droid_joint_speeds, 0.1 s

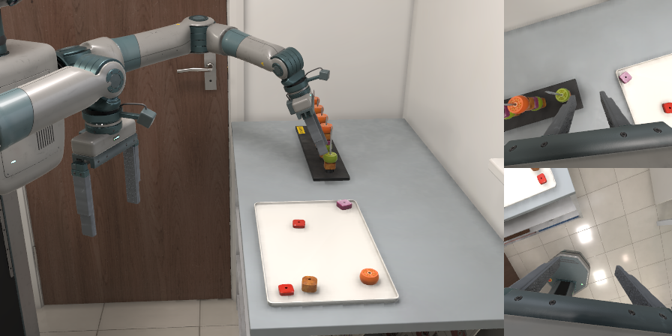R joints 107 44 -87 121 -72 96 -101, 487 -191 1075, 0 0 -100, 0 -100 0, 128. L joints 103 74 -107 97 -104 67 46, 643 581 946, 39 14 -91, 33 -95 0, 56. Torso joints 673. Base. Camera 1161 -1058 1644, -37 83 -41, 91 41 0

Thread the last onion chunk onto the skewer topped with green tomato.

[0.00, 0.00, 0.00, -0.01, 0.00, 0.00, -0.01, 0.00, -0.11, -0.14, 0.03, -0.18, 0.26, -0.25, -0.79, 0.57, 0.000, 0.000, 0.000, 0.00]
